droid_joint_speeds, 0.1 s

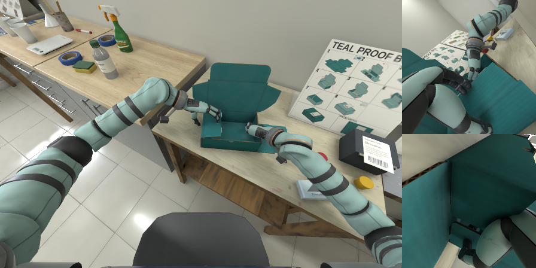R joints 13 45 -20 122 38 -46 -38, 507 -216 27, 83 -21 -52, 25 97 0, 0, tips 11 29 90, 17 40 90, 5 39 54. L joints 58 33 -43 89 117 -68 -30, 485 -23 76, -2 -38 -93, 4 93 -38, 61, tips 13 -3 105, 18 -78 105, 3 -75 105. Torso joints 230. Base. Head 0 48. Camera 141 1 503, 56 0 -83, 0 -100 0

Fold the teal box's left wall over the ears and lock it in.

[0.00, 0.00, 0.00, 0.00, 0.00, 0.00, 0.00, 1.00, 0.000, 0.000, 0.000, 0.000, 0.000, 0.000, 0.000, 0.000, 0.000, -0.03, -0.04, -0.06, -0.03, -0.12, 0.04, -0.04, 0.28, 0.000, 0.000, 0.000, 0.000, 0.013, 0.004, 0.000, 0.018, -0.003, 0.000, 0.000, 0.000, 0.00, 0.00, 0.00]
